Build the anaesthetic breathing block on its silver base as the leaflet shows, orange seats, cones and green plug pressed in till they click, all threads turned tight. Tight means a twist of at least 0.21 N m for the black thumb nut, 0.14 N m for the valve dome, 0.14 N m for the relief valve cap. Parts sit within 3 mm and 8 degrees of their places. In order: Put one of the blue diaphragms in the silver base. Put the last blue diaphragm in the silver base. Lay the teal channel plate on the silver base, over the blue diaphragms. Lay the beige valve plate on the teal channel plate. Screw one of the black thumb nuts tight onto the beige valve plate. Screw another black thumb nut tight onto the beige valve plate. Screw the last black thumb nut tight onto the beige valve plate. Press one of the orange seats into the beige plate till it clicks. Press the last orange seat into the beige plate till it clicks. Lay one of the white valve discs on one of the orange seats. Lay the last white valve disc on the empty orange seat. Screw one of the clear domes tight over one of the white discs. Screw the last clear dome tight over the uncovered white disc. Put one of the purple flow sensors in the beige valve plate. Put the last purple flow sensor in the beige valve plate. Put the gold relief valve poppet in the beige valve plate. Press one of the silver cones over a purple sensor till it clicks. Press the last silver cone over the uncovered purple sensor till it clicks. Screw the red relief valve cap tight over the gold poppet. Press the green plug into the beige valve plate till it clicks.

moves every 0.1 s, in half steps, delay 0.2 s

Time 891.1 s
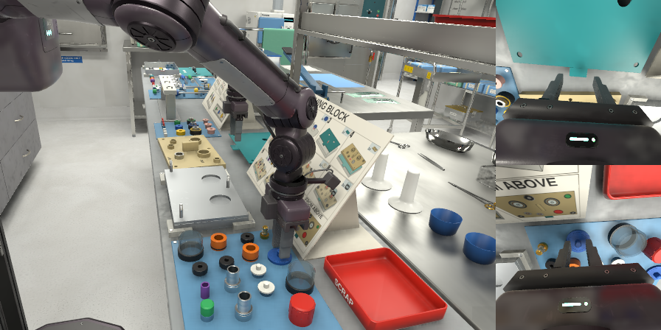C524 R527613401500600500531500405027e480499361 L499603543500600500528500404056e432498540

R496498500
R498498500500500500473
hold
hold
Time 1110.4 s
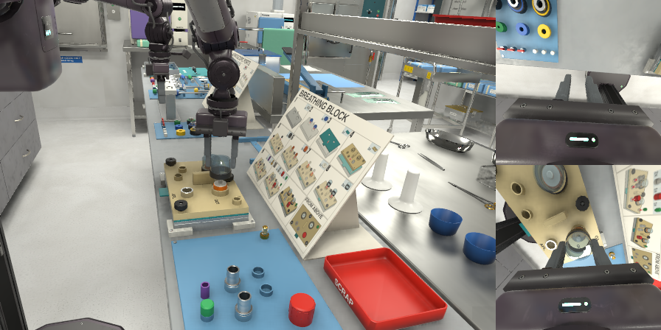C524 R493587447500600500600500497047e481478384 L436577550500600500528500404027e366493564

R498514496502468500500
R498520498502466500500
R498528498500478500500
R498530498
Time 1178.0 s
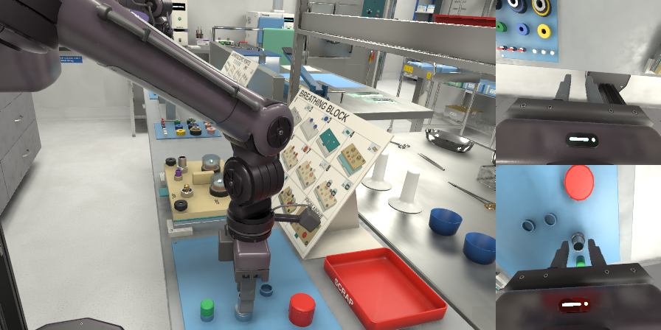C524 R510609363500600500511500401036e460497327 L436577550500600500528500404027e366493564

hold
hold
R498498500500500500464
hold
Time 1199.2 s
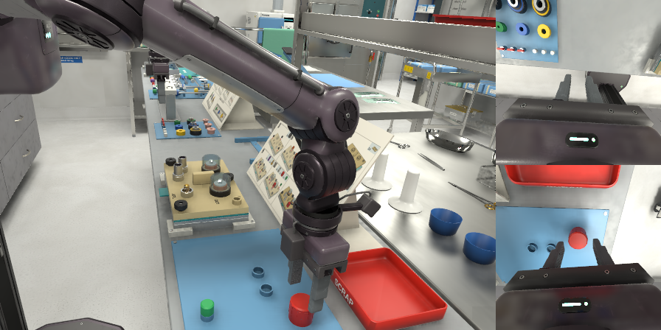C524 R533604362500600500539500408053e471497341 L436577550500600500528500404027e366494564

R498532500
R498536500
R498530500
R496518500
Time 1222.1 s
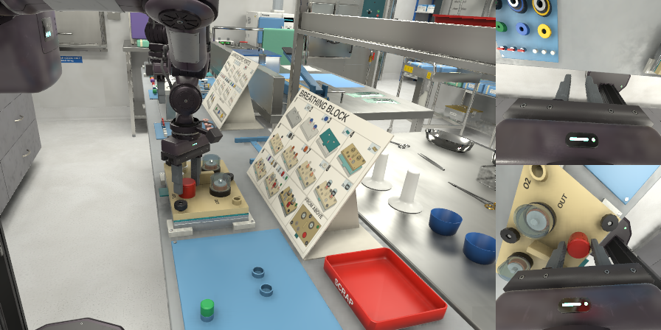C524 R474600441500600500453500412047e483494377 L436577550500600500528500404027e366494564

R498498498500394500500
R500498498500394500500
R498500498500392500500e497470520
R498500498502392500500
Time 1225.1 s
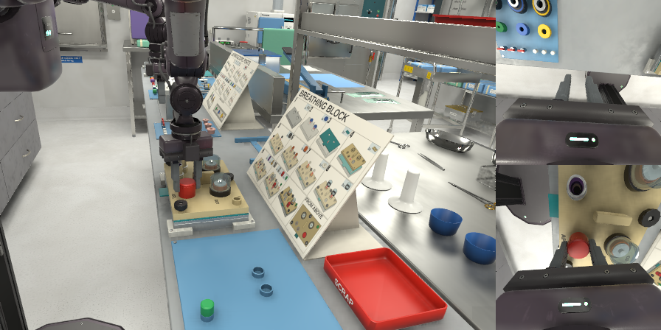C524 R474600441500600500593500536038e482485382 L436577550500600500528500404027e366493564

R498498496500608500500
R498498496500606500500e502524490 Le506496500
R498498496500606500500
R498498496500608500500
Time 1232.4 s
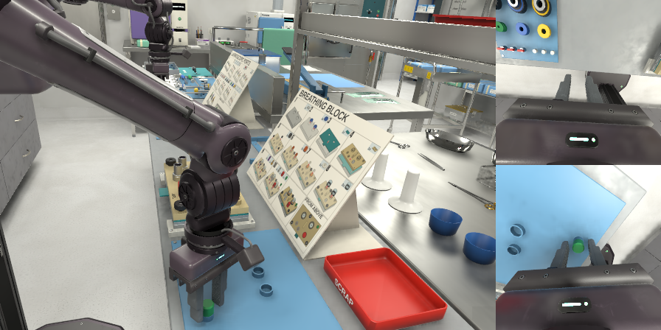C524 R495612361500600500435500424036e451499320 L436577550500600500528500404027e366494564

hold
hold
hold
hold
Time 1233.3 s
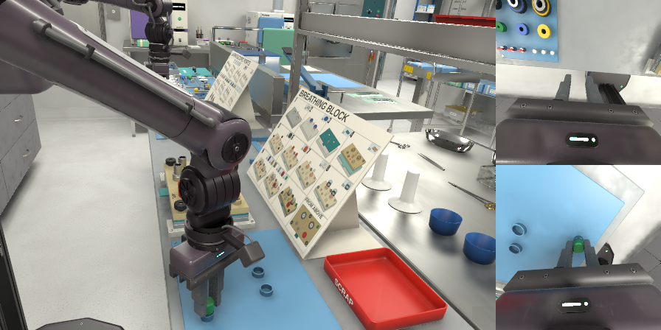C524 R495610361500600500435500424020e450498320 L436577550500600500528500404027e366494564

R510460586500454500500
R513472604500444500500
R513476610500438500500
R511476610500438500500
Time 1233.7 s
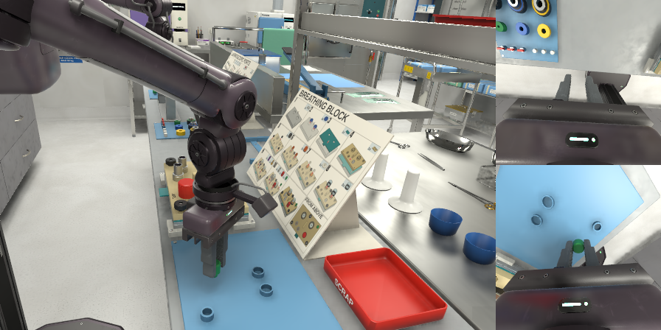C524 R497601376500600500459500409020e455496323 L436577549500600500528500404027e366494564

R511476608502440500500
R511476608502440500500e558482588
R511476608500440500500
R513476610502440500500
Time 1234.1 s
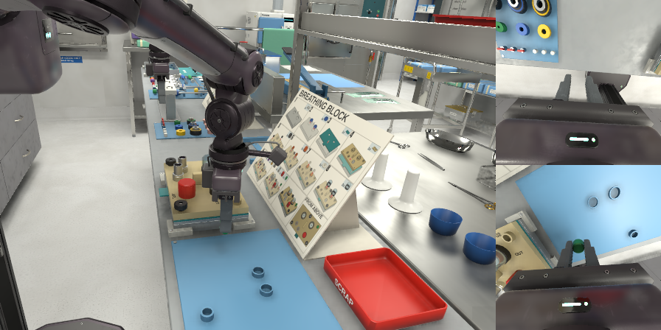C524 R500596400500600500506500400020e469494339 L436577550500600500528500404027e366494564

R511478608502440500500
R510480600500444498500
R507494576500456498500
R504510550502470500500
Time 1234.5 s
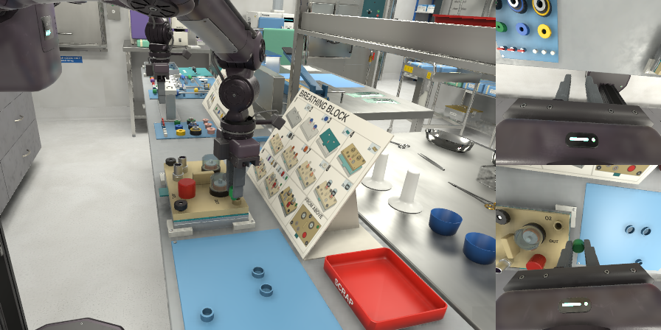C524 R503592422499600500546500411020e479490359 L436577550500600500528500404027e366493564

R501520522502486500500
R500520502
R500512496
R498504496
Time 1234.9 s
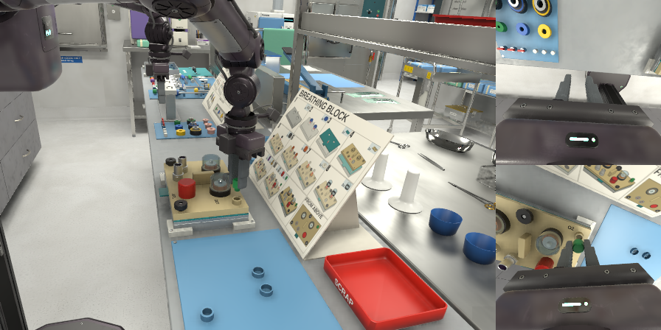C524 R504594435500600500566500425020e482491372 L436577550500600500528500404027e366493564

hold
hold
hold
hold
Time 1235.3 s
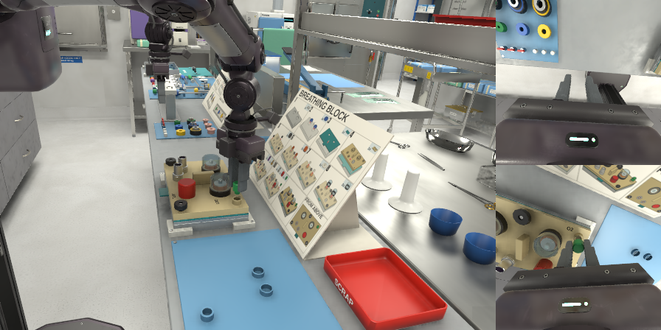C524 R504595435500600500566500425020e482492372 L436577550500600500528500404027e366493564

hold
R500498494
hold
hold
hold
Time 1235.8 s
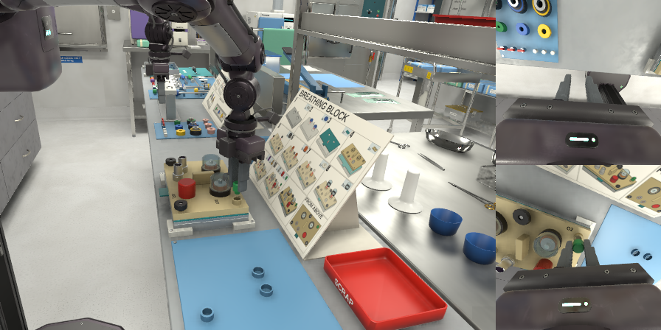C524 R504595434500600500566500425020e482492372 L436577550500600500528500404027e366493564

R498510498
R498520500e503504512
R498516498
R500506498500506500500
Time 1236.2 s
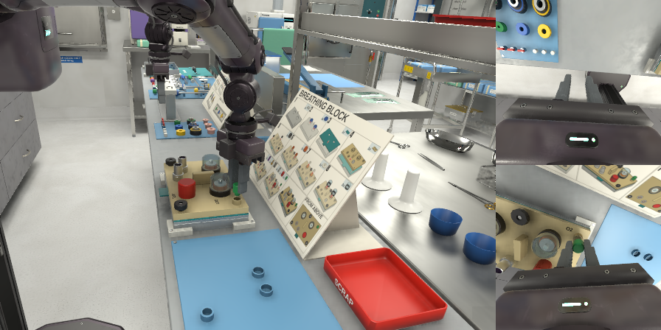C524 R504597434500600500566500425020e482492372 L436577550500600500528500404027e366493564

R498504496500544500500
R498504496500586500500
R500504496500602500500
R498502496500604500500
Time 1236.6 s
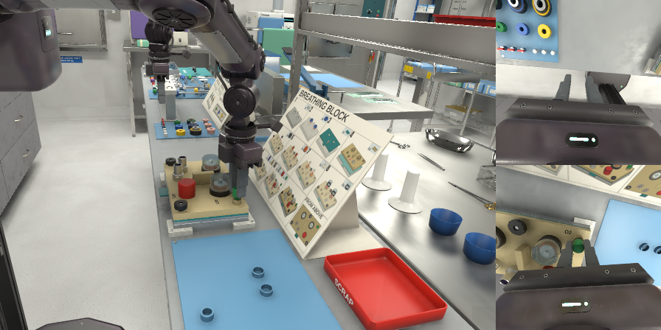C524 R504598434500600500546500411020e483494372 L436577550500600500528500404027e366493564

R498502494500606500500
R498504494500598500500e500520500
R498504496500560500500
R498502496500520500500
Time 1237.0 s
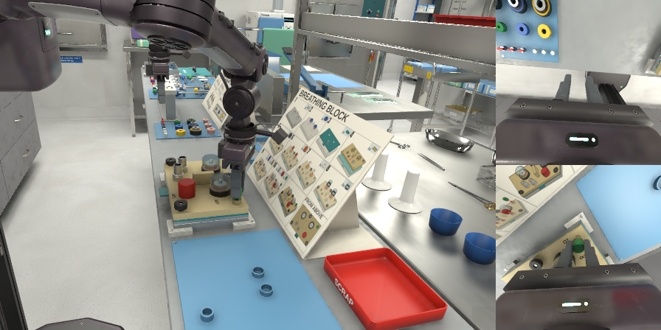C524 R504599434500600500468500405020e482500370 L436577550500600500528500404027e366493564

hold
hold
R498508496
R498516496
R498522496
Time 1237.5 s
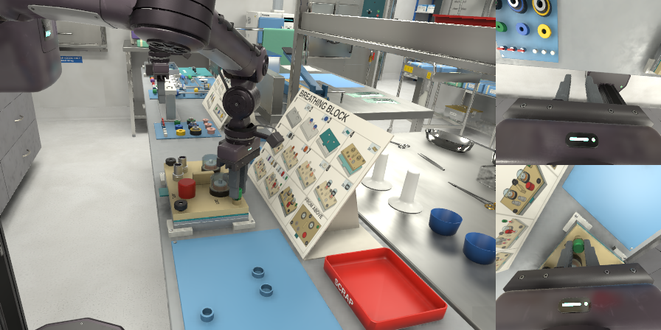C524 R504599434500600500452500412020e482501369 L436577550500600500528500404027e366493564

R498526494
hold
R498518494
hold
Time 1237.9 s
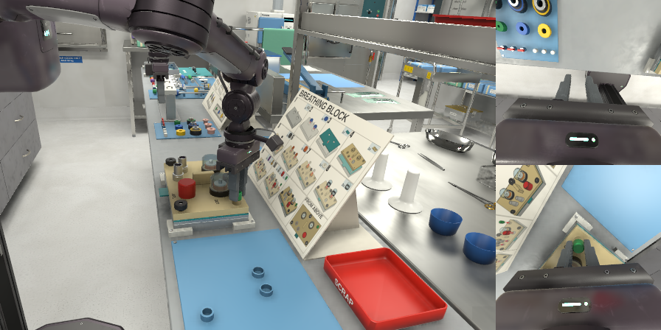C524 R504601434500600501452501412020e482502370 L436577550501600500528500404027e366493564

hold
R498512494
R498504496
R498498496
R500494496
R500492496
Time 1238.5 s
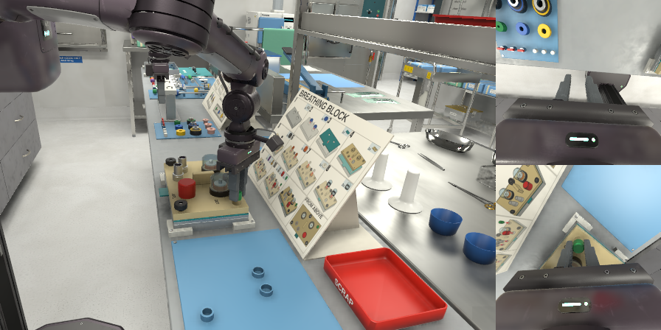C524 R504601434500600500452500412020e482502370 L436577550500600500528500404027e366493564

hold
hold
R500500498
R500506498500500498510
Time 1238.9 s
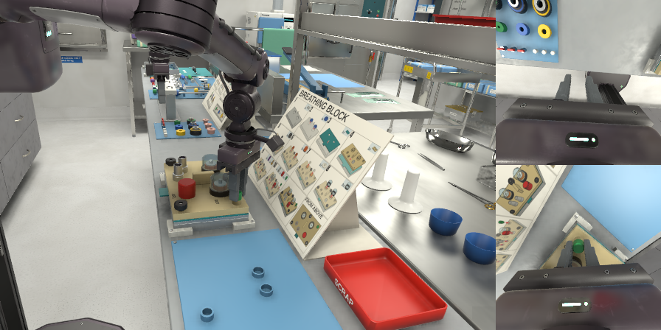C524 R504601434499600500452500412020e482502370 L436577550500600500528500404027e366493564

hold
hold
hold
R498502498
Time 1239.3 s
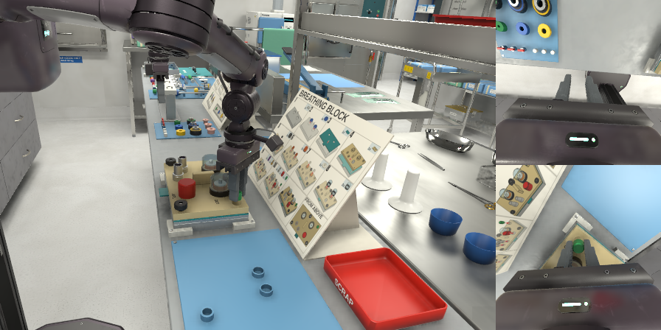C524 R504601434500600500451500413027e482502370 L436577550501600500528500404027e366493564

hold
hold
hold
hold
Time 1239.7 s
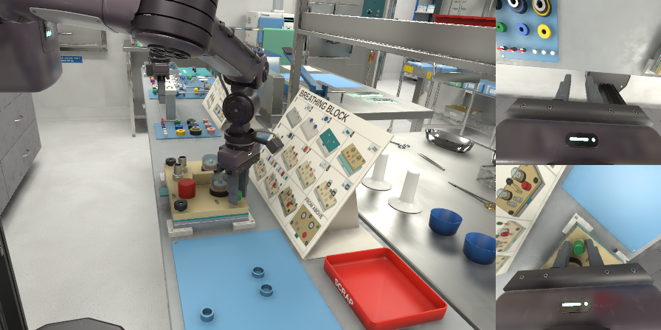C524 R504602434500600500452500412030e482503370 L436577550500600500528500404027e366493564

R500482498
R500458498
R498426496e502452494
R492402490e498418494
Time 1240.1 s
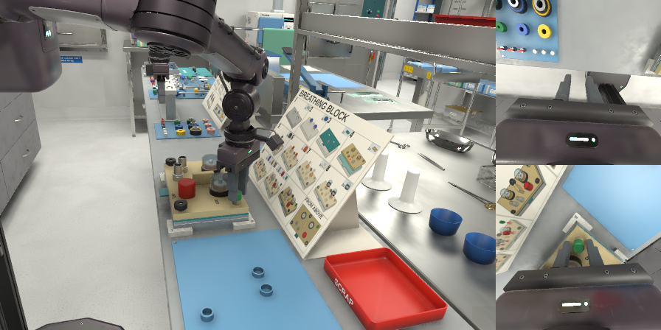C524 R504599434500600500452500412030e482502370 L436577550500600500528500404027e366493564

R475400471e489404476
R454410448e476410453
R441426431e467432437
R437446425e463460428
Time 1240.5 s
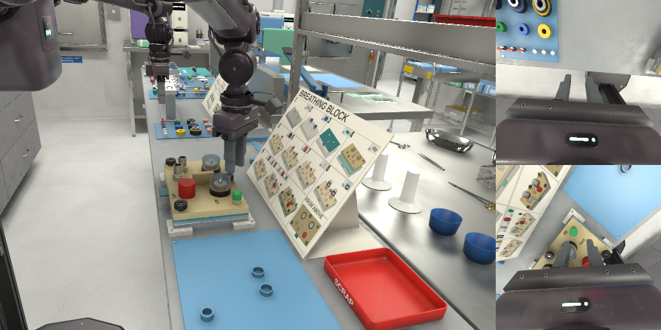C524 R501579430501600500452501412030e481486365 L436577550500600500528500404027e366493564

R451464442e470474449
R470478463e479474475
R485490483
R494498494498500502500
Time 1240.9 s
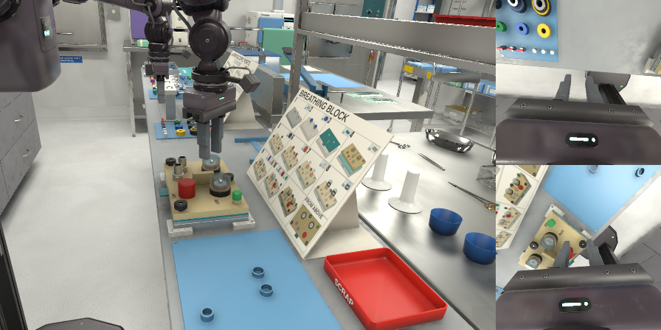C524 R489568417501600501452501412030e473475350 L436577549500600500528500404027e366493564

hold
hold
R498498498
hold
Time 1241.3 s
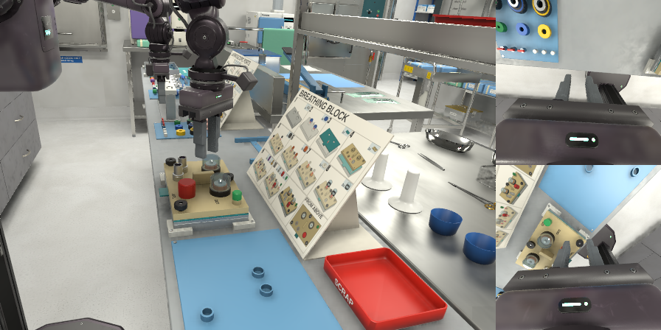C524 R488567416500600500452500412030e471472349 L436577550500600500528500404027e366493564

hold
hold
hold
hold
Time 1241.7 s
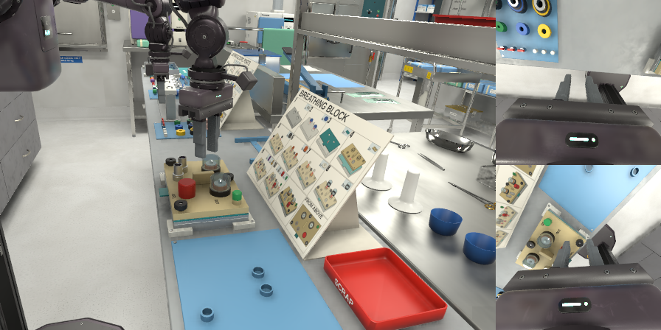C524 R488567416500600500452500412030e471472349 L436577550500600500528500404027e366493564

hold
hold
hold
hold
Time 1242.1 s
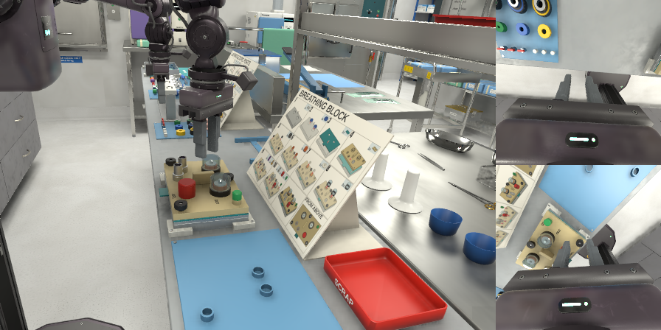C524 R488567416500600500452500412030e471472349 L436577550500600500528500404027e366493564

hold
hold
hold
hold
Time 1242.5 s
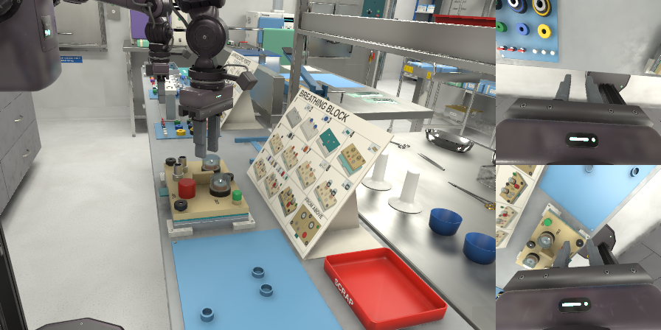C524 R488567416500600500452500412030e471472349 L436577550500600500528500404027e366493564

done
